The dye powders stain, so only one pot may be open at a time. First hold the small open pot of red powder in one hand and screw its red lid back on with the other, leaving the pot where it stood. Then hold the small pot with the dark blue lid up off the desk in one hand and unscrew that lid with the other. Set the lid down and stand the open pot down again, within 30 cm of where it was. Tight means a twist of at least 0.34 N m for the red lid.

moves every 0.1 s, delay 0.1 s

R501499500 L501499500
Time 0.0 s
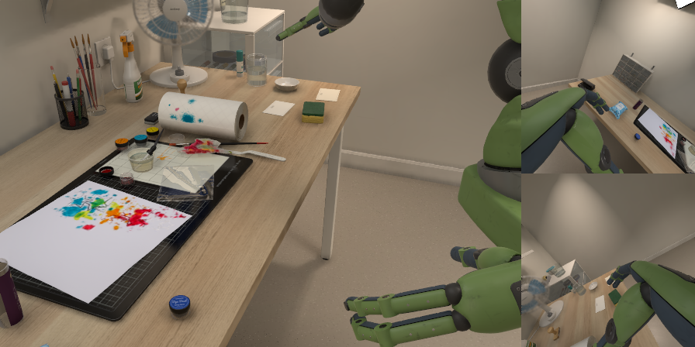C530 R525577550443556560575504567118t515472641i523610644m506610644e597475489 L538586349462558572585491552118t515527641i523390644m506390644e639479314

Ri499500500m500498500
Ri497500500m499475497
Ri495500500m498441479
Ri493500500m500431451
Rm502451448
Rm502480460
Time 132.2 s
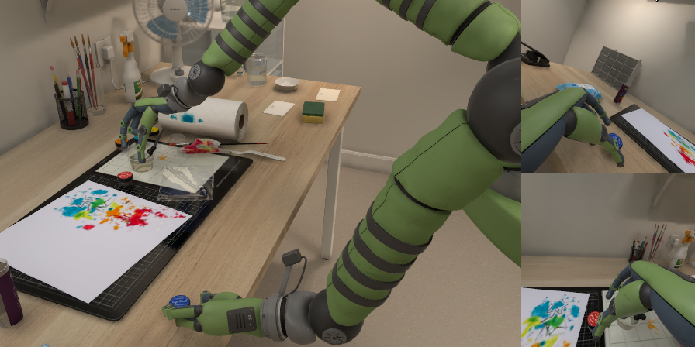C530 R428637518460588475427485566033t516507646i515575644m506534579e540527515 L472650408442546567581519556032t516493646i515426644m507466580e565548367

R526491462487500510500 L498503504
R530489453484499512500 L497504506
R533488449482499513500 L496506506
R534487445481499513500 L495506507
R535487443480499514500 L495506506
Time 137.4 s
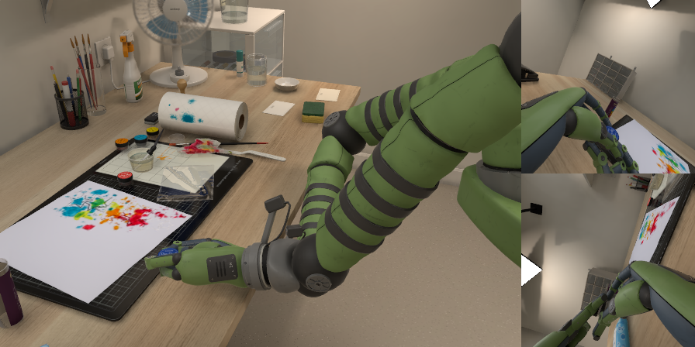C530 R467633410433467433428507569030t516508646i515571643m506534579e549624514 L466629411442546567581519556022t517486647i515433644m507464567e569533366

R498497496m501500496
Ri500497500
Rt499503501i500497500m500500496
Rt499503501i500496500
hold
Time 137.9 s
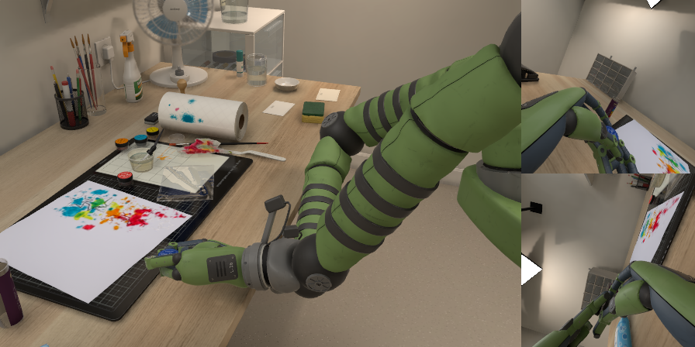C530 R466632409433467433428507569026t516511647i515568643m506535576e548624512 L466629411442546567580519556022t517486647i516434644m507464567e569533366

Rt499502500m501499497 Lt499494500i500509498
Rt499502500 Lt499497500i500505499
Ri501497500 Lt499498500m500501501
Rt499502500 Li500505499m500501502
Ri501497499
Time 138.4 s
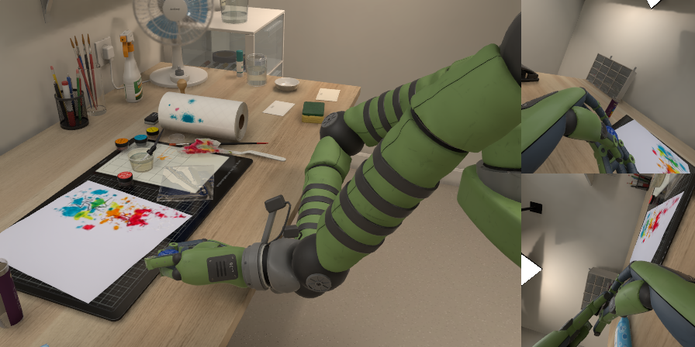C530 R466632409433467433428507569022t516513647i515566644m507535575e548624512 L466628411442546567580519556023t517487647i515433644m506464568e569533366

Rt499502500i500497499 Lm500501502
Rt499504500i500495499m500499499
Rt499508500i501492498m500500497
Ri501492498m500500496
Rt499503500i500496499m500500498
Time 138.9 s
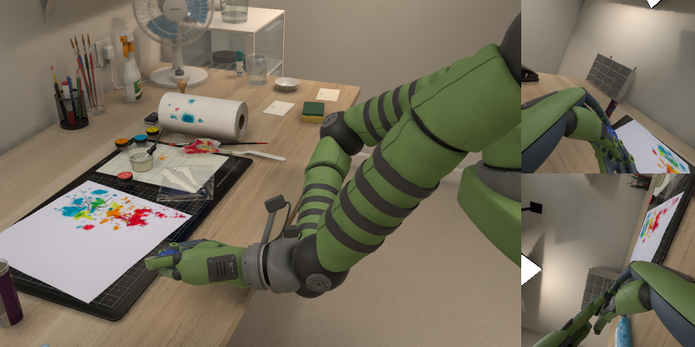C530 R466632409433467433428507569020t516516647i515565644m506536574e548624512 L466628411442546567580519556023t517487647i515433644m506465569e569533366

Rt500498500i499500500m500499501
Rt500497500i500501500
Rt500497500i500502500 Lt499497500
Rt500497500i501502500
Rt499499500
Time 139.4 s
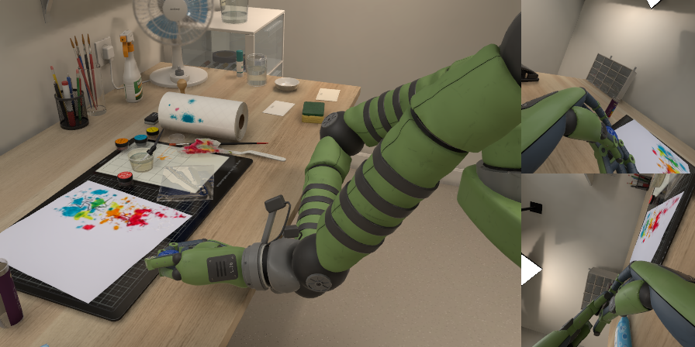C530 R466632409433467433428507569023t517513647i515567644m506535574e548624512 L466629411442546567580519556023t517487646i515433644m506465569e569533366

Rt499501500
hold
R500499500
R499499501
R499499502t498504500i500495500m500499507
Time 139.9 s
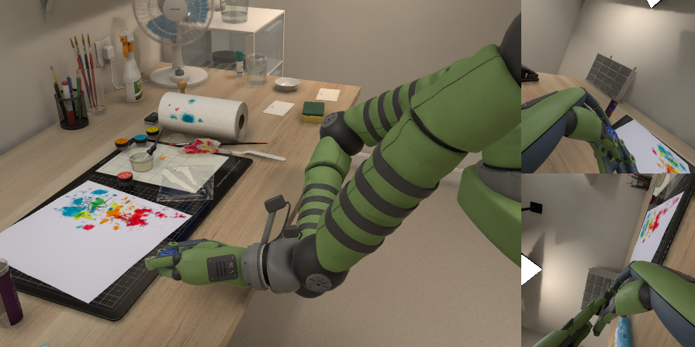C530 R466632409433467433428507569024t517513647i515568644m506535574e548624512 L466629411442546567580519556023t517487646i515433644m506465569e569533366

R500499501500500499500
Ri500495500
Rt499501500i500497499
Rt499506500i500493497m501499500
Rt499511501i501489496m501500496
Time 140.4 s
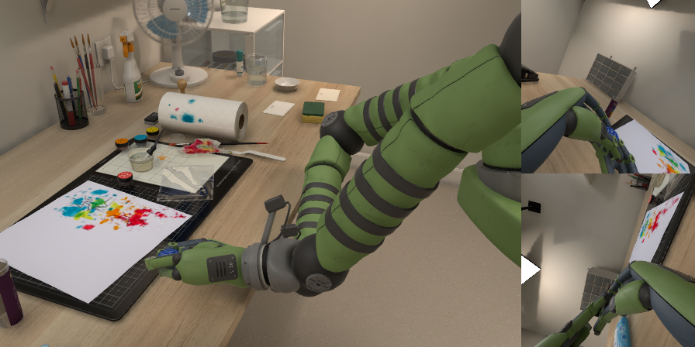C530 R466632410433468433428507569021t516514647i515565644m506534579e548623513 L466629411442546567580519556023t517488646i514433644m506465569e569533366

Rt499512501
R501499500t499512501i501488497m500500496
Rm500500496
hold
Ri501488496m501500496
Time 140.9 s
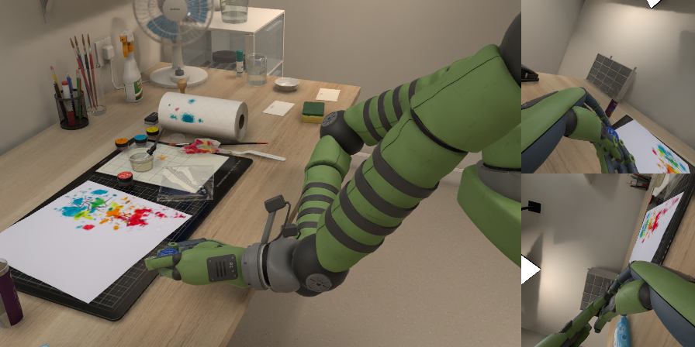C530 R465632410433468433428507569018t516517647i515564644m506535576e548623513 L466629411442546567580519556023t517488646i514433644m506465569e569533366

hold
Rm500500496
hold
Rt499514500i502485495m500500496 Lt498495501i501506499m500501502
R501499499499500500500t500526499i503475490m501500496 L501499499499501500500t498489501i501511497m500500501
Rt500535497i503468485 Lt499485501i502515495m501500500
Rt501534498i503467485m501501496 Lt499485501i502516495m501499498
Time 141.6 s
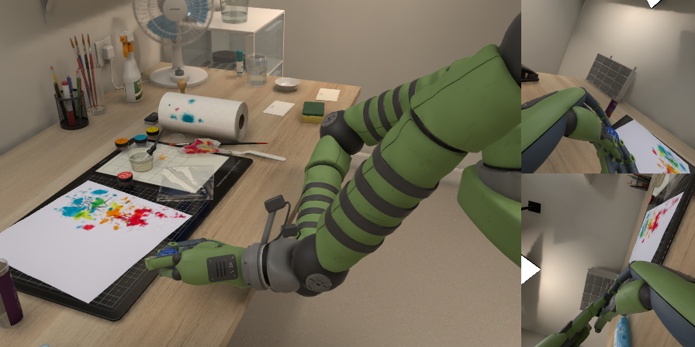C530 R465632410433468434428507569017t516518647i516564644m506535571e548623513 L466629411442546567581519556022t516486647i515434644m506465570e569533366

Rt501534497i505465484 L501499500500500501500t499484500i502518494
Ri506466485 Lt499480500i502522492m500500498
Lt499478500i502524492m500500498
Lt499475500i503527490
Lt500471499i504530488
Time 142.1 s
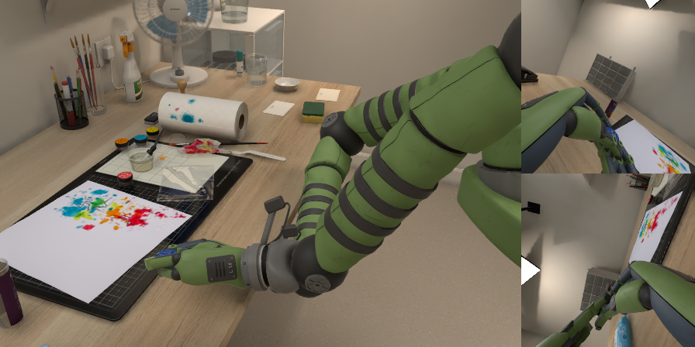C530 R466632410432467434428508569015t516521648i512565644m507537570e548624512 L465629411442546567581520556020t516483647i514434644m507463568e569534367

Lt500468499i504533486
Lt500467498i504535484
Rt499532497
hold
hold
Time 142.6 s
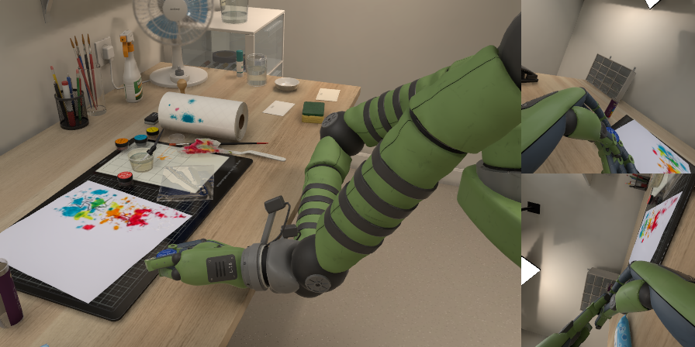C530 R465632410432467434428508569014t517522648i512565644m507537569e548624512 L465629411442546567581520556017t516481648i513434644m507463568e569534367

L502498500500498500500t500476499i505528489m500500497
Rt498530497 L503498499500494500500t499484500i504522493m500499497
L504498500500488500500t499490500i504517495
L504498501500483500500t499487500i503519494m501501498
L505498502500480500500t500483500i502522492
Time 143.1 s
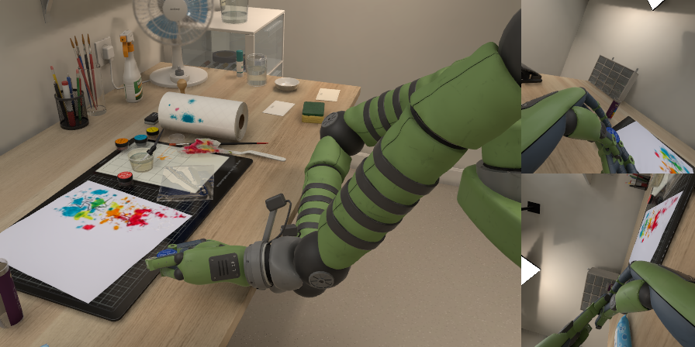C530 R465632410433467434428508569014t516522648i512565644m507537569e548624512 L466629410439546564577520560019t515482647i515434644m506462567e570533369

L504498502500479500500t501478500i502525490m501501499
Rt497530497i507464483 L504499502500480500500t501474499i502528488e508504534
L503499502500483500500t502470499i503531486
L503499501500488500500t502467498i504534484
hold
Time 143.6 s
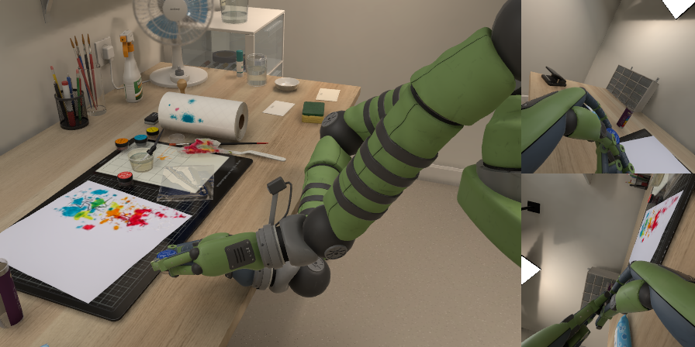C530 R465632410433467433428508569014t516522648i512565644m507537569e548623512 L466628411424546546559519579018t515482647i514435644m507462566e573533382

hold
R501499500
hold
Rt502535496i507462483m500499497 Lt504467498
hold
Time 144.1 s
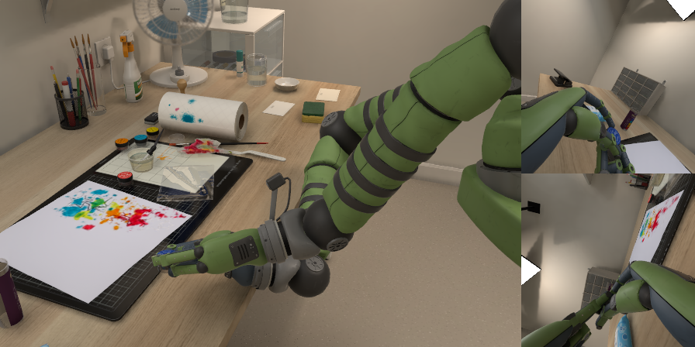C530 R465632409433467434428508569014t515522648i512565644m507537569e548623512 L466629411422546541554519582018t515482647i522436645m507462566e574534384

Lt506467498
L501499499
Rt501535495i504460481
hold
Lt505466498m500501500
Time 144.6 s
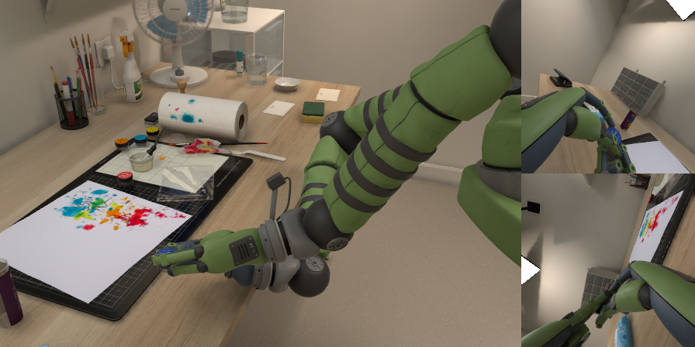C530 R465632410433467434428508569013t516524647i516567646m506537568e548623512 L466629411422546541554519582018t517482647i522436645m507463566e574533384

hold
Rt501535496i501458480
Lt505466498
hold
hold
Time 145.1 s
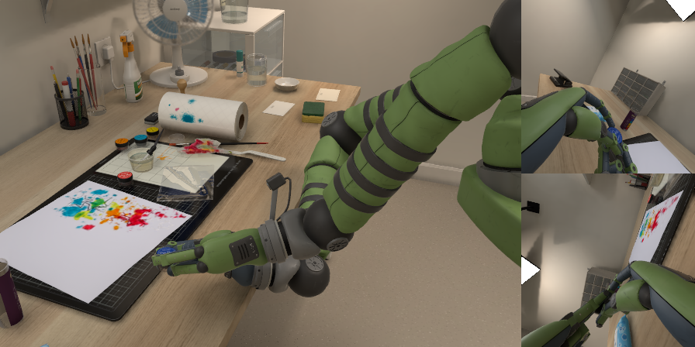C530 R465632410433467434428508569012t516525647i518567646m506538568e548623512 L466629411422546541554519582018t518482647i522436645m507463567e574534384

Lt506466498
hold
hold
hold
hold
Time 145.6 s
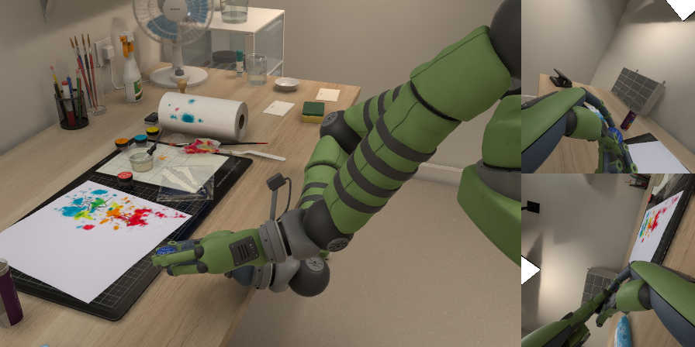C530 R465632410433467434428508569012t516526647i518568646m506538568e548623512 L466629411422546541554519582018t520482647i522436645m507463567e574534384

Lt506466498i497534483
Lt506468498
Rt501529497i501461483 Lt502485500i499517494
Rt501524498i501464485 Lt496502500i507500501
Rt500521498i502466487 L500500500500504502500t496504500i508497501
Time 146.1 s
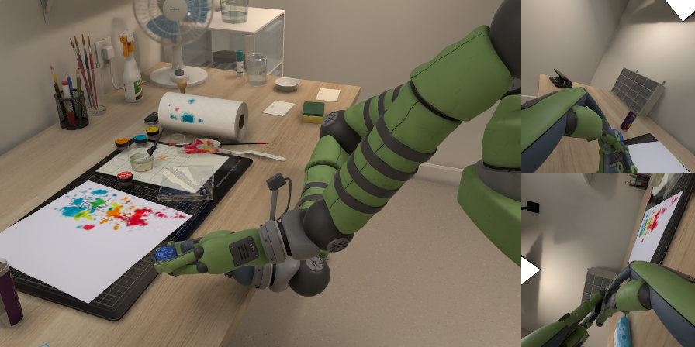C530 R465633410433467434428508569012t516526647i517568646m506537568e548623513 L466628410422546541554519582015t525480647i513437643m507463566e574533384

Rt499519498i504469488 L499500499499511505500t497504500i507497501
Rt499518499i501470489 L498501498499517508500t499502500i504497500
Rt499518499i502471489 L499502497500521509500t499503500i502496500
Rt499514500i502475492 L500502498501518508500t497507499i498493500m500501502
Rt498508500i501482494m500499498 Lt495508499i496494500m500502509
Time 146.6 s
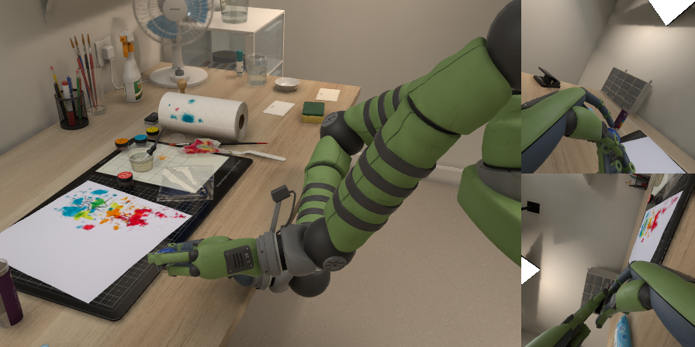C530 R465632410433467434428508569014t516523647i515567646m506537568e548623512 L465629411426541553565524572023t521486647i523433644m507464566e571536380

Rt499506500i501484495 Lt495505499i495496500m500502506
Rt498507500 Lt497501500i496499500m500502510
Rt499510500i502486496 Lt498499500i497500500
Lm500501507
Rt499513500i501484495m501500499 L501499500500500499500m500501504
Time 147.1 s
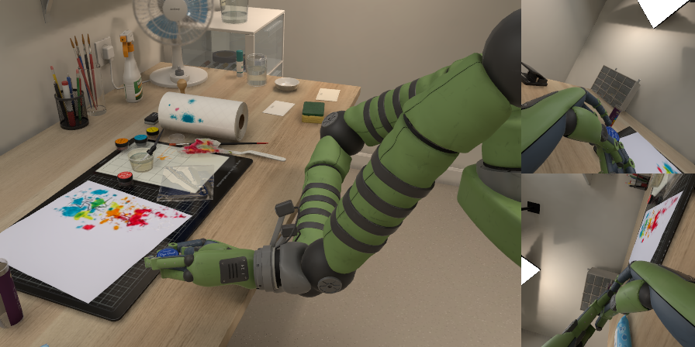C530 R465632410433467434428508569016t516520647i515566646m506537568e548623512 L466629411430538560571526566031t517493646i517427644m507466575e570538376

Rt499518500i502479493 L500499502500499496500m500500503
Rt499519500i502478493 L499498504500499493500t498497500i499504499m500500503
Ri502478492 L500498504t498495500i499506499
Lm500501503
L501500501499500499500t499495500i500505500
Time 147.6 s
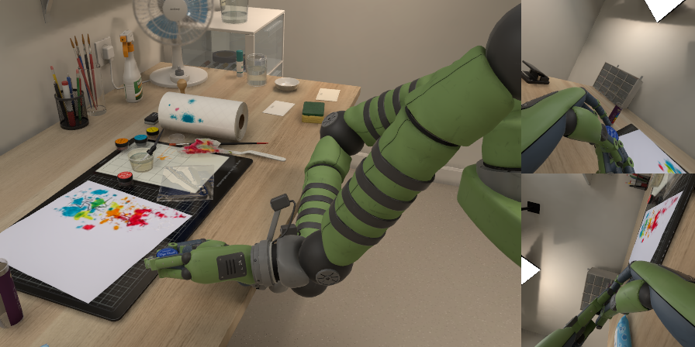C530 R465632410433467434428508569014t516523648i515566646m507537568e548623512 L465629412431541560571522567028t516491646i515430644m506466578e570536376

Lt498495500i500499500
Lt498500500i500501500
Lt499487501i501513496m500501500
Lt500473501i503527491m500501496
Lt501462499i504533486m500500496
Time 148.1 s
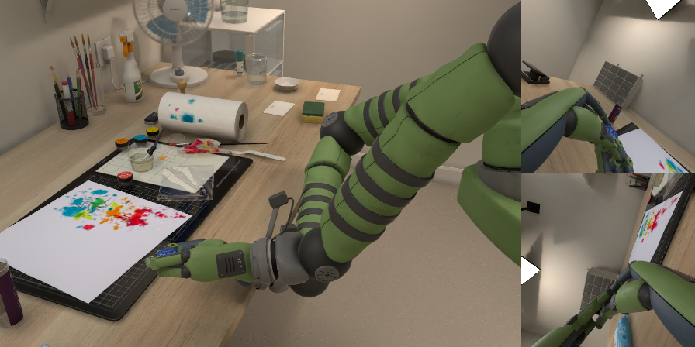C530 R465632410433467434428508569014t516523648i514566646m507537568e548624512 L465629412432543559571522566024t516488647i515432644m506466579e571535376

Rt498517499i503477492m500500498 Lt500470499i503529488m501500496
Lt499479499i501525491m501500496
Lt499482499i499524491
Lt499484500i500522493m500500496
Lt499482500i501524492m500500496
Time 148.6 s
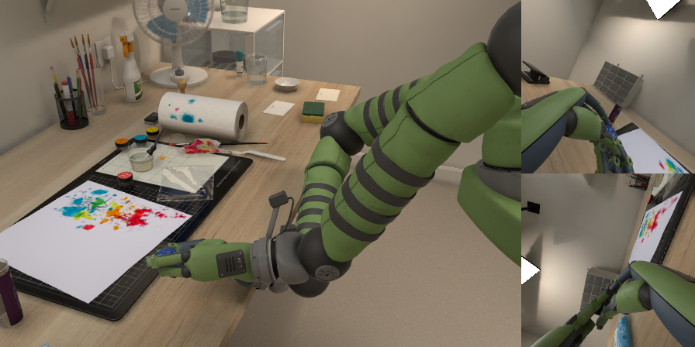C530 R465633410432467434428508569014t514522647i515566646m506537568e548624512 L465629412432543559571522566018t517481648i516433644m507465575e571535377

Lt500477499i503527490m500500496
Lt500474499i504531488m500500496
Lt500470498i504534486
Lt500469498i503535485m500500496
hold
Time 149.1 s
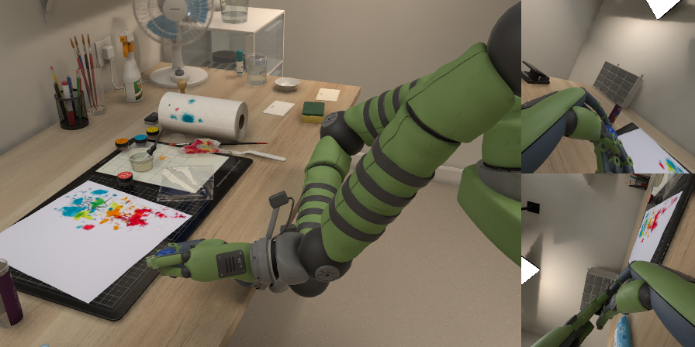C530 R465632410433467434428508569014t514522647i515566646m506537568e548624512 L465629412432543559571522566016t517479648i515433644m506464571e571535376

L502500500500497500500i506534486m501499496
Rt500521499i502474491 L502500501500492500500t499471497i507535485
Rt500525498i502470488 L502500501500487500500
Rt501529497i503467486 L501499501500484500500e507504526
Rt504532497i504464484 L502501500500486500500t500470496i495528487m500501498
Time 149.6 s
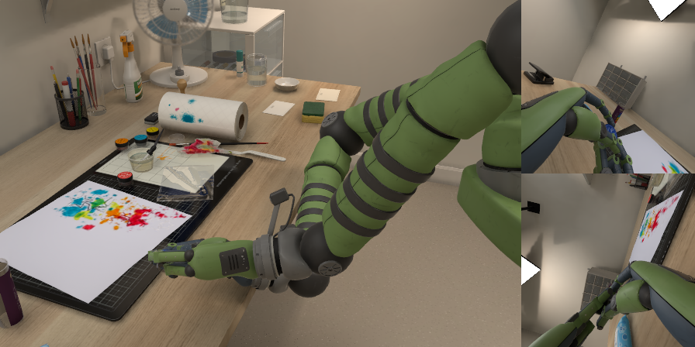C530 R465632409433467434428508569014t514522647i515566646m506537568e548624512 L465629413429543556568522569015t517480648i523435644m507463568e571536379

Rt504536497i506461482 Lt499472495i496515494
Rt504538496i506460480
Rt503538496 Lt497507499i495488506m500504514
Lt498505498i498494505
hold
